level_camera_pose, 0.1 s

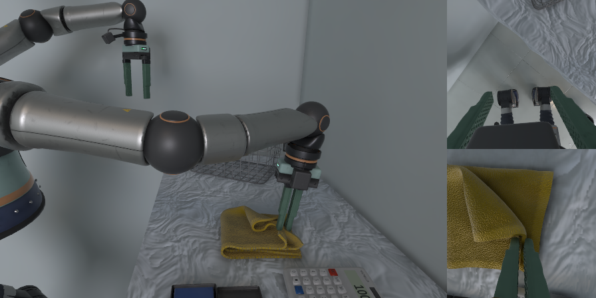R 137 320 582, -14 99 1, 99 14 -1, 6. L -256 89 935, 0 100 0, 76 0 -64, 80. Camera 361, 1 26 96, 100 -3 0
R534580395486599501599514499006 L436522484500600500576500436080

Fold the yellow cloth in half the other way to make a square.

R534580395486599501599514499005
